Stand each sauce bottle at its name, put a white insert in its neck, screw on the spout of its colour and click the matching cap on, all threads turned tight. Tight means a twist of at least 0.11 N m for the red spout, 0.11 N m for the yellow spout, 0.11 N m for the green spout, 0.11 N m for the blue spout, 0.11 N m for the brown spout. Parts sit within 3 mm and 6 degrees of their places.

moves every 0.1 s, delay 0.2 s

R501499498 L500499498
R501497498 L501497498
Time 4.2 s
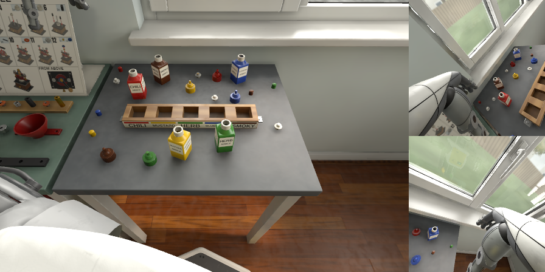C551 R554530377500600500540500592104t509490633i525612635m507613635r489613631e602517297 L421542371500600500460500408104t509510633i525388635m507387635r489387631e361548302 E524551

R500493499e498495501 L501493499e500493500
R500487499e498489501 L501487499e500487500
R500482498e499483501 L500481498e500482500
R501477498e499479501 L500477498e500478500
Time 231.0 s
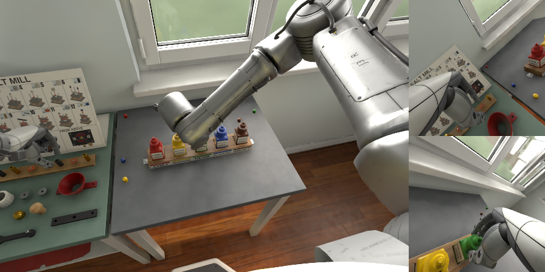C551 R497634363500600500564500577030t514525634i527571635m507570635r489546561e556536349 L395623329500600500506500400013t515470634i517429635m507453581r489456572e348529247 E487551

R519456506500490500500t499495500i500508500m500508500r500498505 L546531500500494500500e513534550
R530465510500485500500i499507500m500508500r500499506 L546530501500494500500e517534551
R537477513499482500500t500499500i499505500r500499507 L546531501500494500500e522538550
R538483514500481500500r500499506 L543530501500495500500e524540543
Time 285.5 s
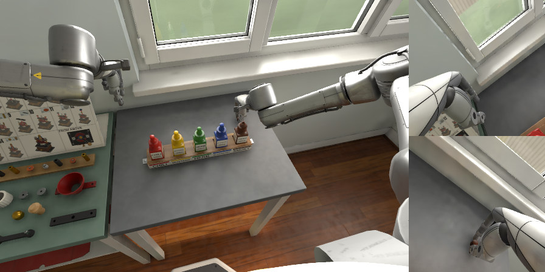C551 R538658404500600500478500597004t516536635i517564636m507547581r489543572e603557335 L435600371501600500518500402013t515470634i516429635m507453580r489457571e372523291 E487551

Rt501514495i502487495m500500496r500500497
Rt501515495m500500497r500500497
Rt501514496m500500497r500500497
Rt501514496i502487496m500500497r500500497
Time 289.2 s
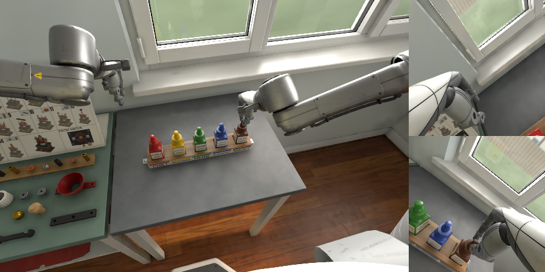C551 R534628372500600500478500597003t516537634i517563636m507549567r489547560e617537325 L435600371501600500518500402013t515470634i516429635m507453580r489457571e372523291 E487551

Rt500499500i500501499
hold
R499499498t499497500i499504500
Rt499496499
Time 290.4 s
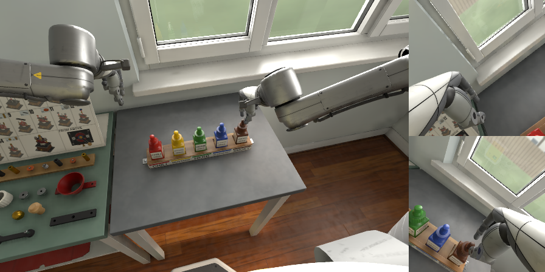C551 R534623372500600500478500597005t516535634i517566636m507547579r489543571e617532324 L435600371501600500518500402013t515470634i516429635m507453580r489457571e372523291 E487551

R499501499t501503500i501495500
Rt501503500i501495500
R500501499t500503500i500495500
R500501499t500503501i500495500
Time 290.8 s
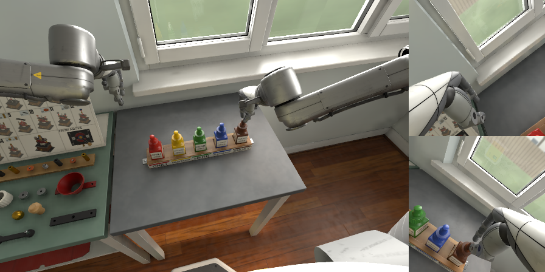C551 R534623372500600500478500597000t517539634i518560636m507547580r489543571e617533324 L435600371501600500518500402013t515470634i516429635m507453580r489457571e372523291 E487551

R500501499t500504500
R500501499t501505500
R500503499t501511496i502489496r500500499
R499506499t503525489i505474488m500500497r500500497
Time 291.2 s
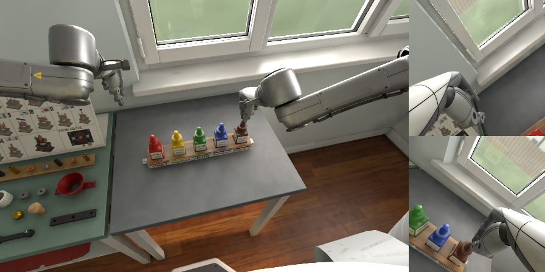C551 R534624372500600500478500597000t517542635i518556636m507547580r489543571e617533324 L435600371501600500518500402013t515470634i516429635m507453580r489457571e372523291 E487551

R500509499t505538479i508461477
R500512499t506540478i509460475m500500496r500500497
R501514498t505539478m500500497r500500497
R501516498t505539478m500500497r500500497
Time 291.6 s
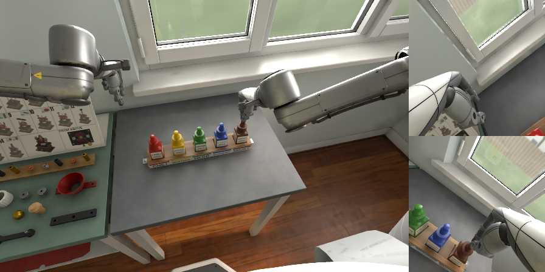C551 R534625373500600501478499597000t518544634i518554635m507547577r489543568e617534326 L435600371501600500518500402013t515470634i516429635m507453580r489457571e372523292 E487551

R501518499t505539478m500500497r500500497
R501519498t505539478m500500497r500501497
R501520498t505539478m500500497r500501497
Rt505538478m500500497r500501497
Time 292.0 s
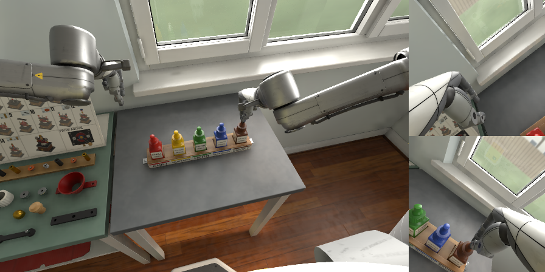C551 R534625373500600502477498597000t518545634i518554635m507547573r489544564e617535327 L435600372501600500518500402013t515470634i516429635m507453580r489457571e372524293 E487551

Rt505539478m500500497
Rt505538478m500501498r500501498
Rt505539478m500501498
R501515498t505539478m500501499r500502499
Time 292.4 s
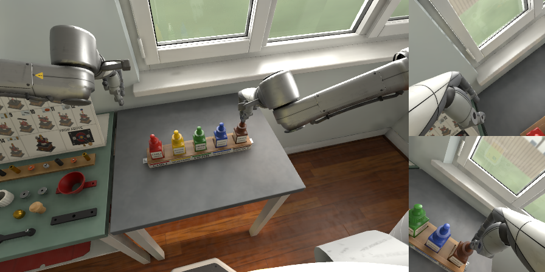C551 R534625374500600501477498597000t518544634i518554635m507547569r489545561e617535327 L435600372501600500518500402013t515470634i516429635m507453580r489457571e372524293 E487551

R501507498t505539478m500501499
R501500498t505538478
R501493498t505538478
R502481498t503529485i506470483m500500501r500499501e502486496
R504468499t498500498i501499498m500499506r500498505e504477492
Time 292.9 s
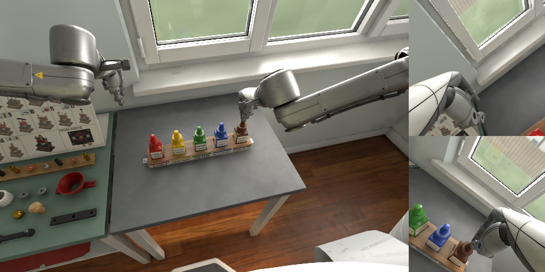C551 R534624372500600500478500597000t518545634i518554635m507549568r489547560e617534324 L435600371501600499518499402013t515470634i516429635m507453580r489457571e372523291 E487551

R514460501t495471501i498532501m500500508r500498508e512472483
R527458505t494464501i498537501m499501508r500500507e519472473
R533464507i498535500m500500504r500499506
R531473506m500500503r500499504
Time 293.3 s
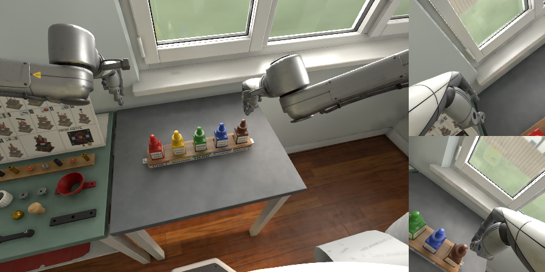C551 R538612373500600500478500597011t515531634i517569636m507548574r489544566e623524317 L435599371501600500518500402013t515470634i516429635m507453580r489457571e372523291 E487551

R520484504m500498503
R508493501m500499503
hold
R499499499
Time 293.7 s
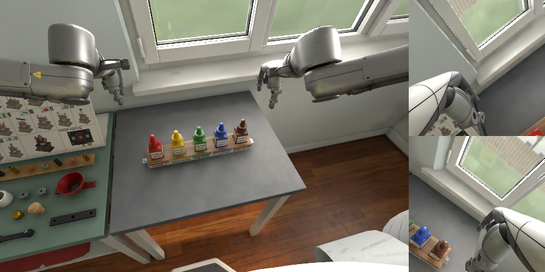C551 R548602375500600500478500597047t512508634i516594635m507547579r489544571e627519309 L435599371500600500518500402013t515470634i516429635m507453580r489457571e372523291 E487551

hold
hold
hold
hold
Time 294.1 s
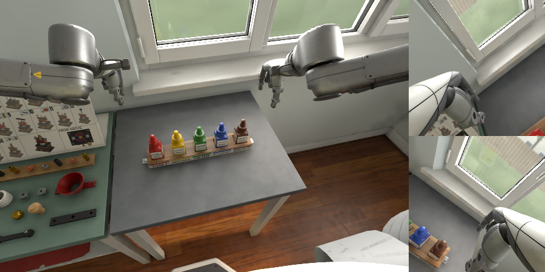C551 R549602375500600500478500597047t512508634i516594635m507547580r489544571e628519309 L435599371501600500518499402013t515470634i516429635m507453580r489457571e372523291 E487551

hold
hold
hold
hold
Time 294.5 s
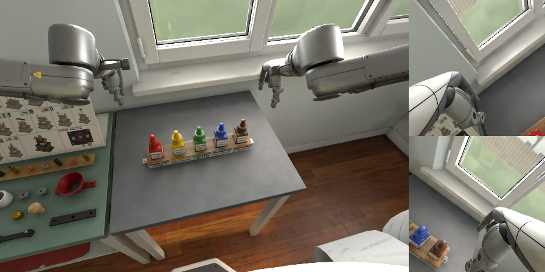C551 R549602375500600500478500597047t512508634i516594635m507547580r489544571e628519309 L435599371501600500518500402013t515470634i516429635m507453580r489457571e372523291 E487551

hold
hold
hold
hold
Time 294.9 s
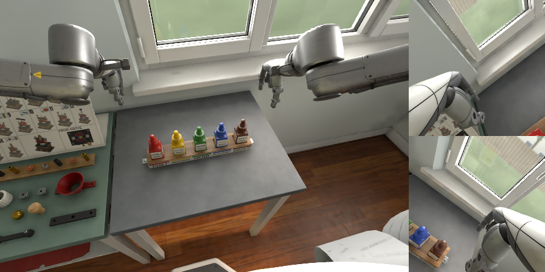C551 R549602375500600500478500597047t512508634i516594635m507547580r489544571e628519309 L435599371501600500518500402013t515470634i516429635m507453580r489457571e372523291 E487551

done
